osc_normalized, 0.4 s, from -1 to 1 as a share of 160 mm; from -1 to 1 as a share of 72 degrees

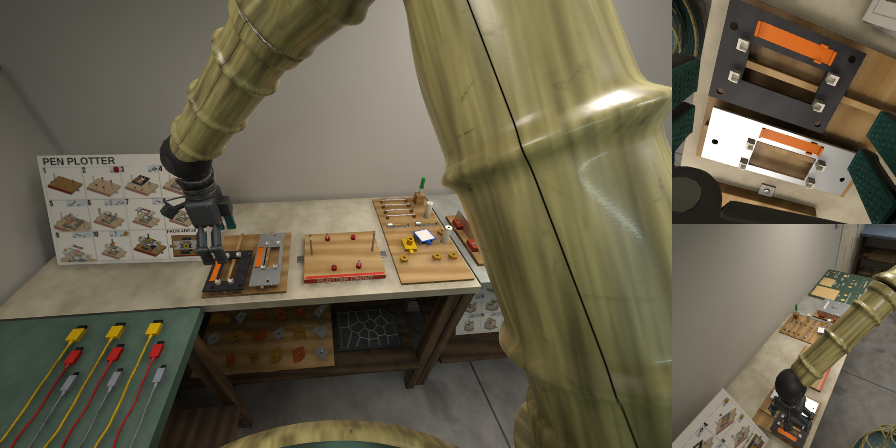R 609 255 113, 0 -1 -100, 99 10 0, 111. Base. Head -3 39. Camera 136 -4 550, 78 -4 -63, -5 -100 0

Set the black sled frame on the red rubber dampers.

[-0.014, 0.008, -0.321, 0.005, 0.001, -0.053, -1.00, 0.000, 0.000, 0.000, 0.000, 0.000]
